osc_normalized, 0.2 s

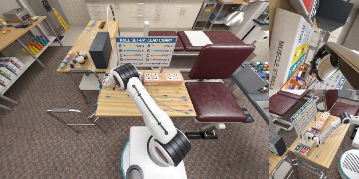R 774 226 121, 47 -81 -35, 87 50 1, 0, tips 26 54 155, 27 79 157, 9 65 88, -14 62 78, -32 60 71. Base. Head 0 54. Camera 15 158 864, 58 0 -81, 0 -100 0

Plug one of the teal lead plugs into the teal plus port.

[-0.001, 0.000, -0.035, 0.026, 0.001, -0.001, 1.00, 0.000, 0.000, 0.000, 0.000, 0.000, 0.000, 0.000, -0.007, 0.009, 0.001, -0.002, 0.009, 0.000, 0.000, 0.000, 0.000, 0.000, 0.000, 0.000, 0.000]
